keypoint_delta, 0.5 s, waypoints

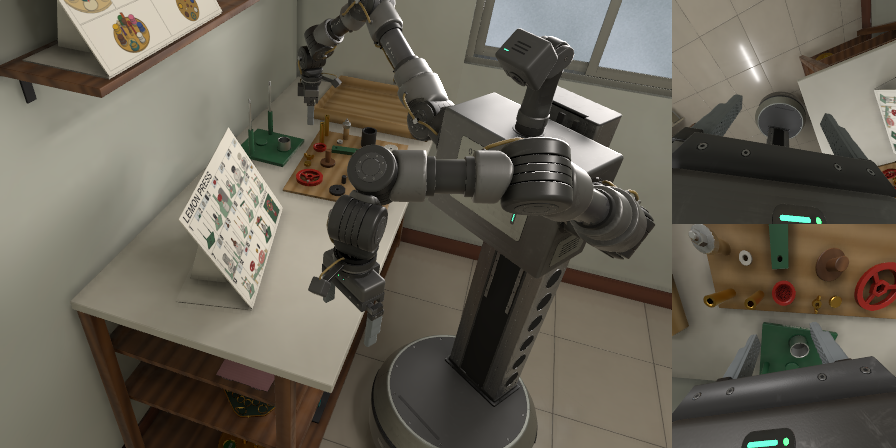R -42 864 1682, 0 100 0, 3 0 -100, 70. L 60 713 642, 0 100 0, -59 0 81, 110. Base. Camera 1001, 3 62 78, 100 -5 0

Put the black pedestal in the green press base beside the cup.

R701528542521501498480501501 L500500500 B500500500
